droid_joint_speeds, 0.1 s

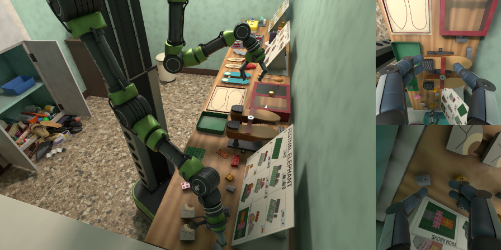R joints 0 16 60 -24 -42 -141, 604 -250 62, -1 1 -100, -90 44 2, 40, tips 0 -29 146, 12 28 147, -12 28 147. L joints 39 -17 135 12 -80 163, 342 400 290, -1 0 -100, 94 34 -1, 58, tips 0 38 145, 12 -37 147, -12 -37 147. Torso joints 816. Base. Camera 803 -517 869, -54 52 -66, 74 67 -8

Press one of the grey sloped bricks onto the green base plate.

[0.10, 0.29, -0.58, -0.06, 0.35, -0.06, 0.68, 0.000, 0.000, 0.000, 0.000, 0.000, 0.000, 0.000, 0.000, 0.000, 0.01, -0.01, 0.01, 0.01, 0.00, -0.01, 0.54, 0.000, 0.000, 0.000, 0.000, 0.000, 0.000, 0.000, 0.000, 0.000, 0.000, 0.000, 0.000, 0.00]
